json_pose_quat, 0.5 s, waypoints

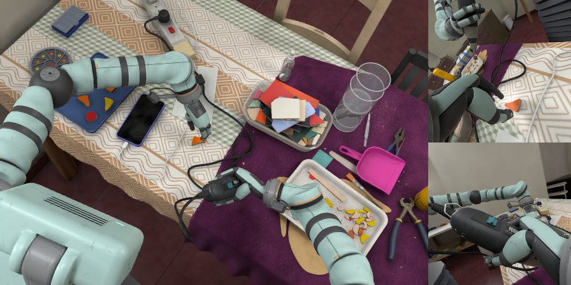R 447 -26 161, -79 48 -37, 49 87 8, 13, tips 11 14 106, 21 47 104, 5 33 91. L 586 134 43, 0 -1 -100, 14 99 -1, 15, tips 13 -20 105, 13 -59 106, 5 -36 62. Base. Camera 126 -202 1155, 38 23 -90, 63 -77 7
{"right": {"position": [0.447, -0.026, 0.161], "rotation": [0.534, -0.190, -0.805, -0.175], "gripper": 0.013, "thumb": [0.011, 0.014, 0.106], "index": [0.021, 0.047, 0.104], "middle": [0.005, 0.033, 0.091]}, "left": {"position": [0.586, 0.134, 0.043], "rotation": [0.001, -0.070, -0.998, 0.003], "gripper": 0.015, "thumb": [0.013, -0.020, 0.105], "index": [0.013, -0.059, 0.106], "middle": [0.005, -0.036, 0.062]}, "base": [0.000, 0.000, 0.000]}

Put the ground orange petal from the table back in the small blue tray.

{"right": {"position": [0.447, -0.026, 0.162], "rotation": [0.533, -0.190, -0.806, -0.174], "gripper": 0.000, "thumb": [0.015, 0.029, 0.105], "index": [0.017, 0.033, 0.099], "middle": [0.005, 0.029, 0.087]}, "left": {"position": [0.583, 0.134, 0.043], "rotation": [0.002, -0.145, -0.989, 0.000], "gripper": 0.016}}
